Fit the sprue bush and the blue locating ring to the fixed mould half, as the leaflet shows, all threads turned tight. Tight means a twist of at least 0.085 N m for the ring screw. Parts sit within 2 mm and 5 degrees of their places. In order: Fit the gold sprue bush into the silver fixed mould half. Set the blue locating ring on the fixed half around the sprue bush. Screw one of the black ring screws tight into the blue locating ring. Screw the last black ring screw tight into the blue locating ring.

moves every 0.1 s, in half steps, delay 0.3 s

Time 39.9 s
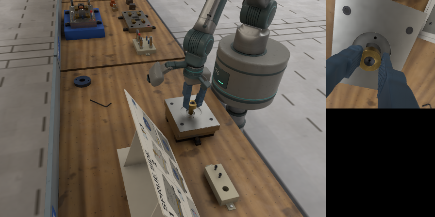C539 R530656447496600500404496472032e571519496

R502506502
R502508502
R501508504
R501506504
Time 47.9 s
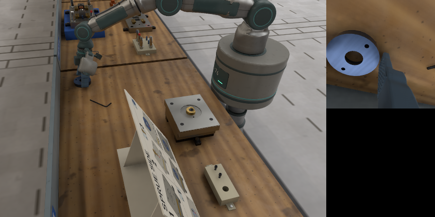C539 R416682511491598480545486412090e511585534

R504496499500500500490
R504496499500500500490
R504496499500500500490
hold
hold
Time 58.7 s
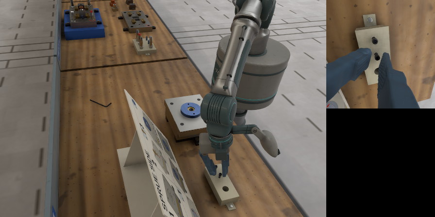C539 R555671382521598497597479488017e574560460

hold
hold
R501498504500498498483
R501498504499498494500
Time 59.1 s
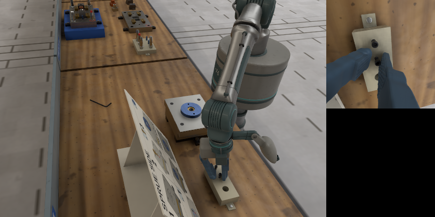C539 R555675382519598498597480487017e574562459

hold
R502496502
hold
hold
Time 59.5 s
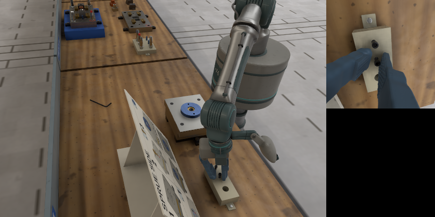C539 R555675382521598498597479488013e574563459

hold
hold
R502488502
R502478502500500500500
R502470502
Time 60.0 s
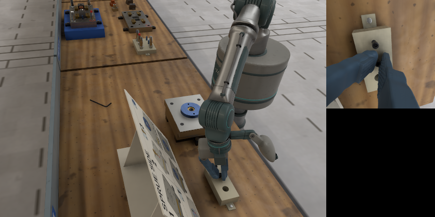C539 R555675382522597498597478488008e573563459

R502464502
R502444502500502500500
R501422508500506500500
R493408529500512500500
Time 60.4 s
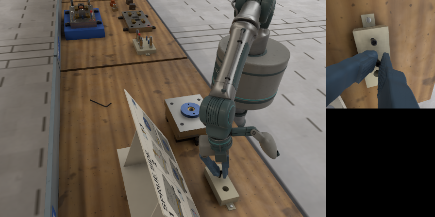C539 R555671382522597498597478488008e574561459

R484410556502518500500
R475436587502522500500
R470470608502524502500
R466490620502526502500
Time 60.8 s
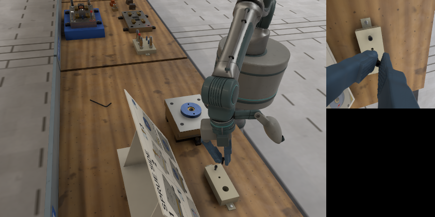C539 R554656385522598496596478482008e575551464

R463494622502526500500
R463494622502528500500
R465494622502528502500
R466492620504526503500
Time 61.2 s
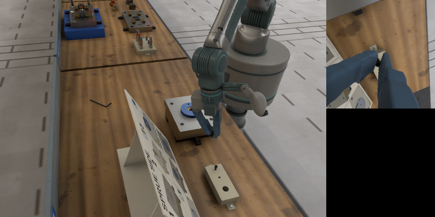C539 R548650407520598492591479465008e574533478

R466494618504524503500
R467496610504520501500
R473498601502516500500
R478506581502512500500
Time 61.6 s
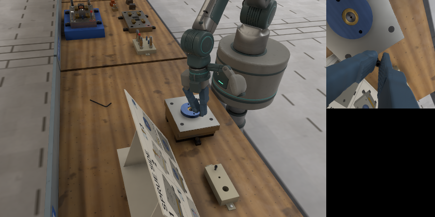C539 R540649432517598489583480448008e572521492

R483516564502508502500
R489524539
R495526517
R499518504
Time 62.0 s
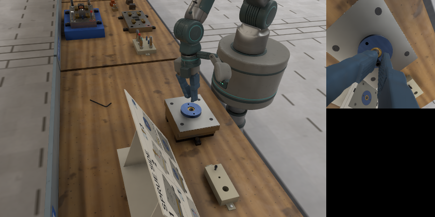C539 R535650451516598488576480439008e570516503

hold
hold
R501496504
hold
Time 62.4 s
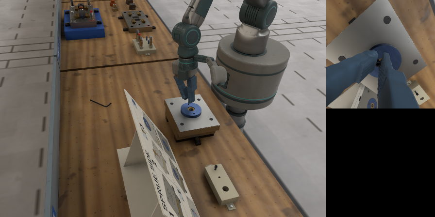C539 R534655454515598488576481438008e567517503

hold
R501498504
R501500508502502502500
R501502508
R501502506
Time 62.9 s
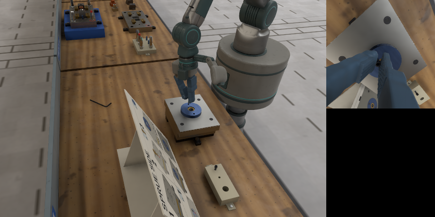C539 R534655454515598488576481438008e567517503

R502502502
R502502502
R502504502
R502506502
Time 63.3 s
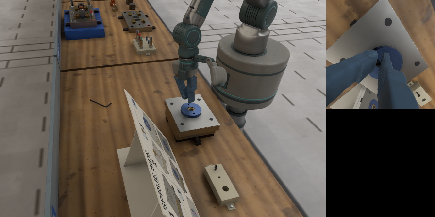C539 R534656455514598489576482437008e567517503

R502506502
R502506502
R502506502
R502506502
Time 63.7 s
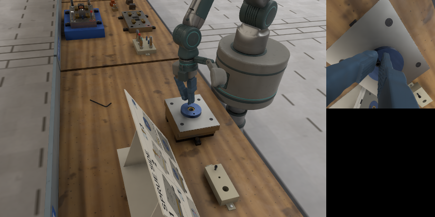C539 R534657455514598489576482437008e566518503

R502504502
hold
hold
hold
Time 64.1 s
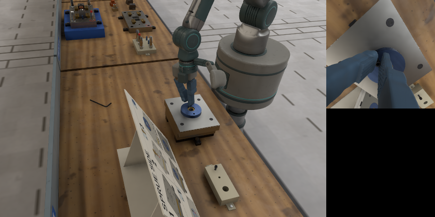C539 R534659455514598489576482437008e566519502

R500498502500500502510
R502498502
R502498502500500500500
hold
hold
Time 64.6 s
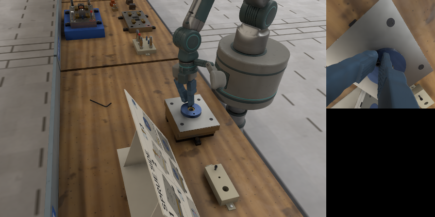C539 R534659455513598489576483437008e565519502

hold
R503496505503500505500
R507496509510500512500
R510496512513500516500
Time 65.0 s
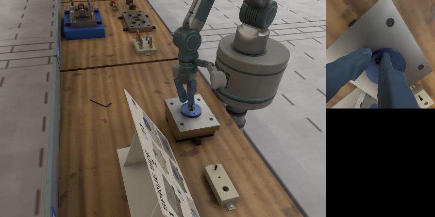C539 R534659455514598489576482437018e565519502

R510496514515500519500
R508496512511500516500
hold
R502496502
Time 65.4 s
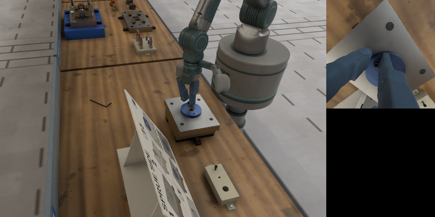C539 R535659456507600495577491436018e569518501

hold
hold
R497498506500498500504
R491498507
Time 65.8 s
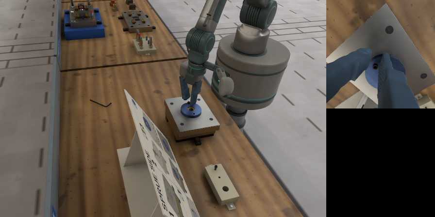C539 R536659457500600500577500436018e572517500

R484498497
R478498486
R471498479
R475496480
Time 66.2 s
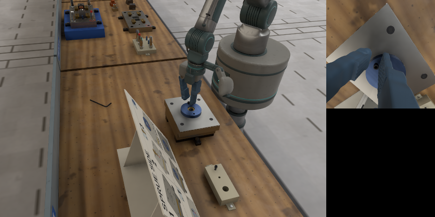C539 R535659457500600500578500437022e571517500

R486496486
R501496494
R520496515
R531496536
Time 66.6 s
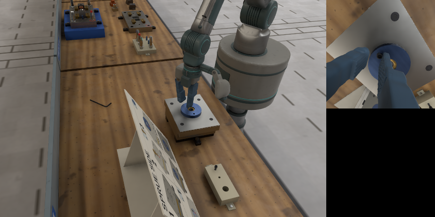C539 R531659453501600500578499437022e569519498

R521496534
R501498520
R486498500
R478498488
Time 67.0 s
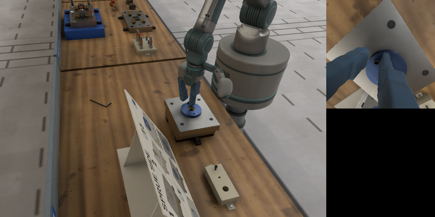C539 R535659456500600500578500437022e571518499

R473498479
R475498480
R486498486
R499498494
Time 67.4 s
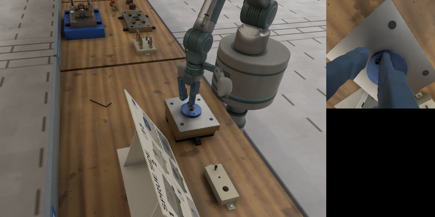C539 R533659455501600500578500437022e570518499

R520498515
R531498534
R521496534
R501496520
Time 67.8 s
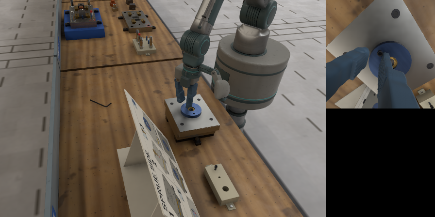C539 R531659452500600500577500437022e569520497

R486498500
R478498488
R471498479
R473498479
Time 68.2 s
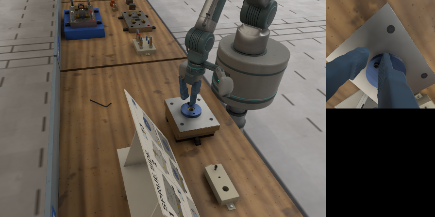C539 R535659457500600500578500437022e571517500

R485498483
R501496494
R520496515
R531496536
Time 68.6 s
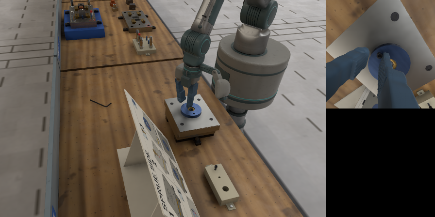C539 R532659453501600500578499437022e569519498

R521498534
R501498518
R486498498
R478498488
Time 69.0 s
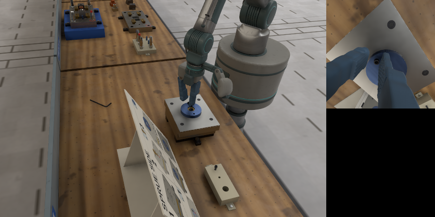C539 R535659456500600500578500437022e571518499

R473498481
R475498480
R485498483
R499498494
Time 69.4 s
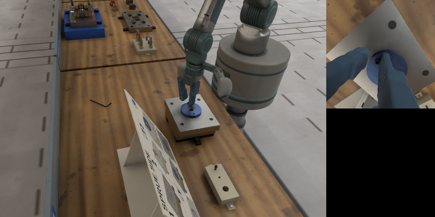C539 R533659455501600500578499437022e570518499

R520496515
R531496534
R521496534
R501498520
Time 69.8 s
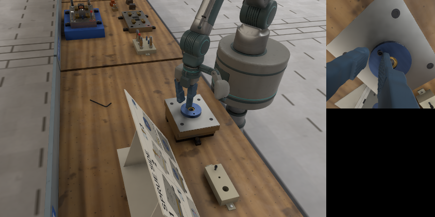C539 R531659452501600500577500437022e569520497

R486498500
R478498488
R473498479
R473498479
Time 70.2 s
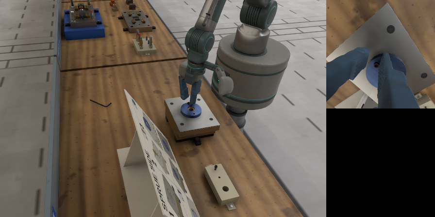C539 R535659457500600500578500437022e571517500

R485498483
R499498494
R518498515
R531496534
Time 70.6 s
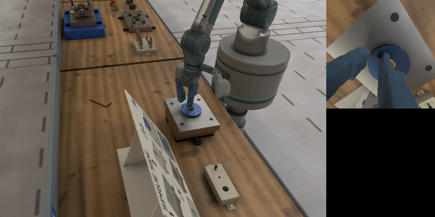C539 R531659453501600500578499437022e569519498

R521496534
R501496520
R486498500
R478498488
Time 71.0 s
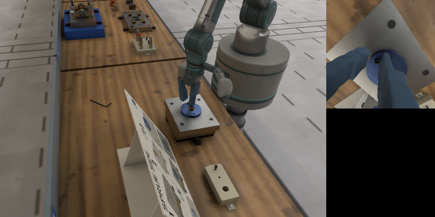C539 R535659456500600500578500437022e571518499

R471498479
R473498479
R485498483
R499498492
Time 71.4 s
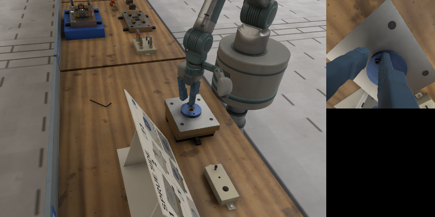C539 R534659455501600500578499437022e570518499

R518498515
R533498534
R527496531
hold
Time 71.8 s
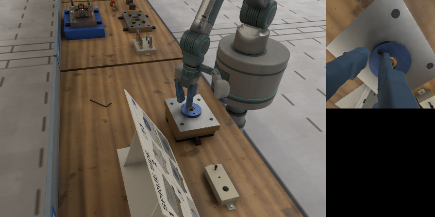C539 R531659452501600500577500437022e569520497

hold
hold
R495500505500502500500
R491500507
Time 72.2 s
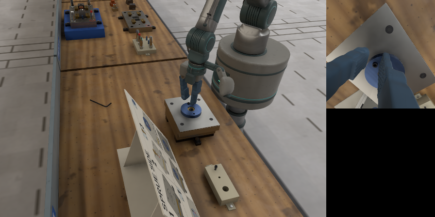C539 R536659457500600500578500437022e572517500

R486500498
R480498486
R473498479
R475498480
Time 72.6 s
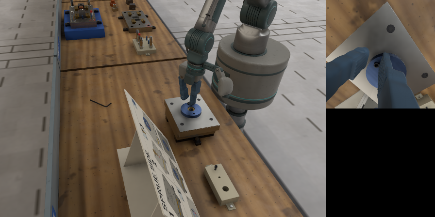C539 R535659457500600500577500436022e571517499

R486498486
R501498494
R515496509
R523496522
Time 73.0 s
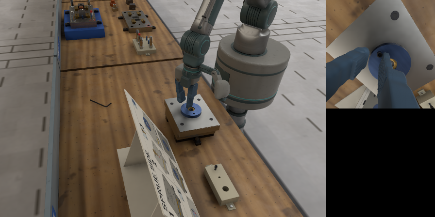C539 R531659452501600500577500436022e569520497

R514496523
R498498514
R487498508
R483498507
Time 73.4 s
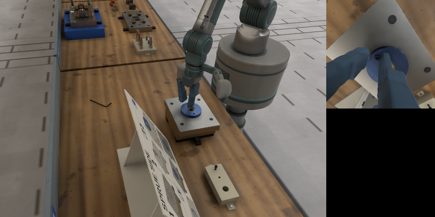C539 R534659454500600500577500436022e570519498

R477498506
R470498507
hold
hold
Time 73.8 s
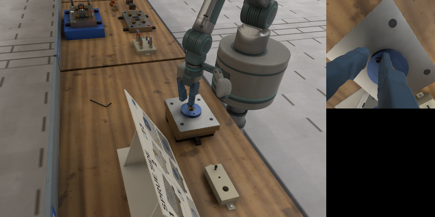C539 R533659455501600500577499437022e570518498

R470498507
R469498505
hold
R466498507501502506500
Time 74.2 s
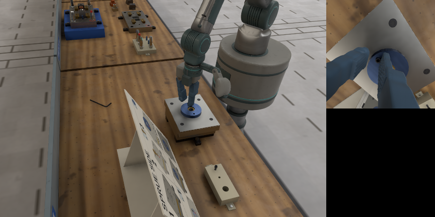C539 R533659455503600500577498437022e569519499

R468498507501514506500
R468498509501528508500
R470498511503536509500
R471498513503536509500
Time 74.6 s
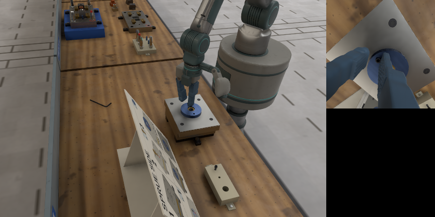C539 R533659455504600500576497436022e568519499

R473498516503536507500
R475498518501536506500
R477498518503536507500
R479498519503532507500
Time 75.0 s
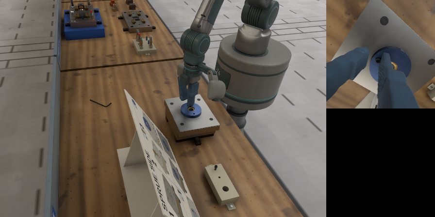C539 R533659455503600500559498419022e568519499

R478498521503522507500
hold
R480498521
hold
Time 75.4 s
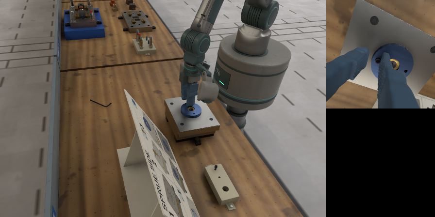C539 R533659455503600498539497408022e569518499

hold
R485498518
R489498514
R494498509
R497498504
R500498500
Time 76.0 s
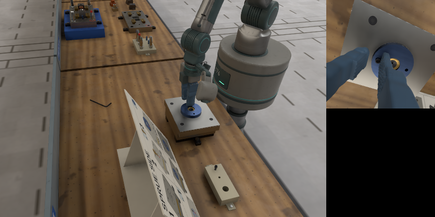C539 R533659455502600498537497407022e569518500

R503496496
R505478497502498502500
R506458491502494500500
R514448468498486500500
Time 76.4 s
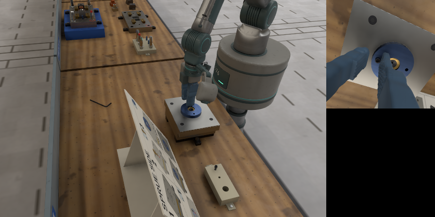C539 R533659455501600499537498407022e570518499

R520456441496478497500
R527476411494468497500
R530498395493460495500
R533510388491454492500
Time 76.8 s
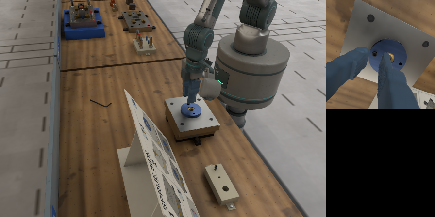C539 R534653451501600499541499409022e573516500

R533510388489452492500
R535510388489450490500
R535510388491450490500
R535512390493454491500
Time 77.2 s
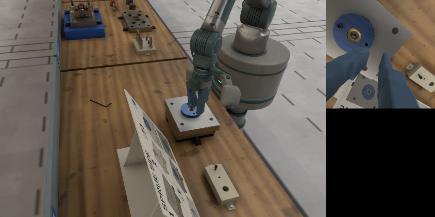C539 R540651430505600496564494424022e575521491

R532514394493458491500
R530522408493464491500
R525534425495470493500
R516546454497480495500
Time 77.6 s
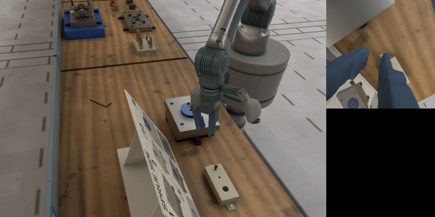C539 R547654407513599495586486451022e575533478

R508552477497488495500
R503544494496494497500
R500532500
R502516502
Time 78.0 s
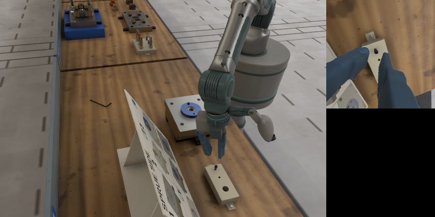C539 R551661390519598497594481471022e574547467

hold
hold
hold
R504512503500500502496
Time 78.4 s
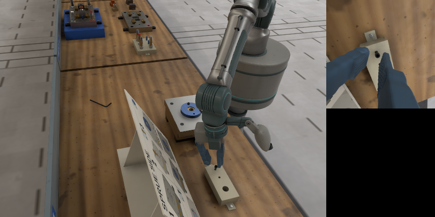C539 R552668389520598496594479474022e573553464

R508526503498500502500
R510532504
R503524505
R501512504
R502502502498500502500
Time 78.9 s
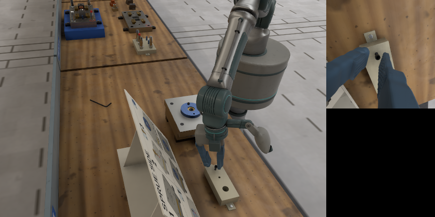C539 R552671389520598495594480474021e573554464

hold
hold
hold
hold
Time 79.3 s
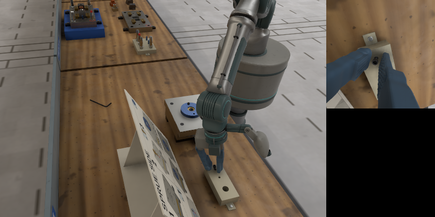C539 R553675389520598495594480474018e573555463

R497494506492500472482
R495492505486500449500
R491494505487500457500
hold
hold
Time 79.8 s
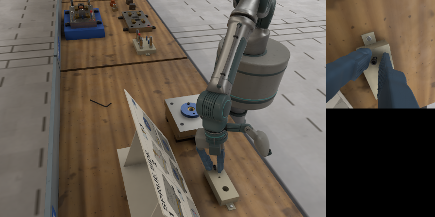C539 R553675389525597493593474474018e571556463

hold
R502498502
hold
hold
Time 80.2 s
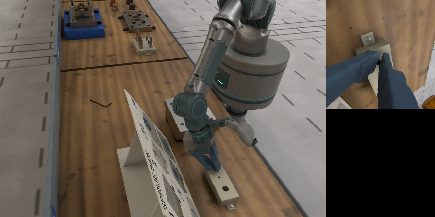C539 R552674390542590488587456476006e564560465

R500494502
R499492504
hold
hold
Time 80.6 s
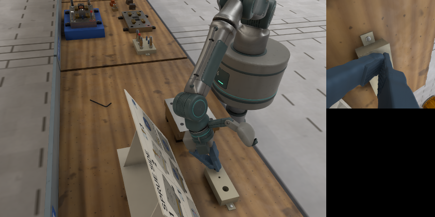C539 R552674390542590488587456476000e564561465

hold
R502488502503500509522
R504480503507500519500
R504476501508500526500
